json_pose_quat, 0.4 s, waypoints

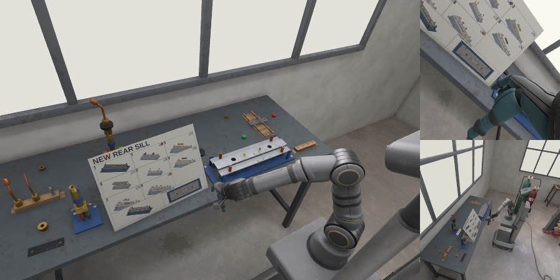R 397 286 84, 0 0 -100, 100 -8 0, 61, tips 12 -10 103, 13 89 104, 5 37 62. Base. Camera -100 656 960, 63 -39 -67, -48 -88 7
{"arm": {"position": [0.397, 0.286, 0.084], "rotation": [0.000, 0.734, 0.679, 0.000], "gripper": 0.061, "thumb": [0.012, -0.010, 0.103], "index": [0.013, 0.089, 0.104], "middle": [0.005, 0.037, 0.062]}, "base": [0.000, 0.000, 0.000]}

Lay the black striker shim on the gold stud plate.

{"arm": {"position": [0.397, 0.287, 0.084], "thumb": [0.012, -0.010, 0.104], "middle": [0.005, 0.037, 0.063]}, "base": [0.014, 0.102, 0.000]}
